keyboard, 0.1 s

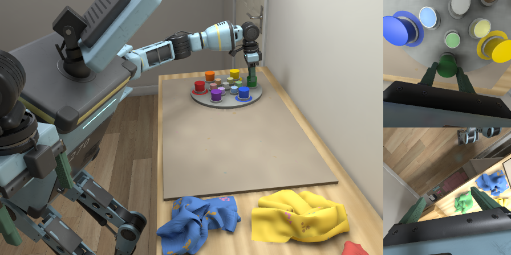R -254 359 366, 0 100 0, 32 0 95, 110. L 239 608 1384, 8 100 0, -2 0 100, 46. Base. Camera 1484, -3 53 85, 100 6 0

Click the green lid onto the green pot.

L> f5 x10
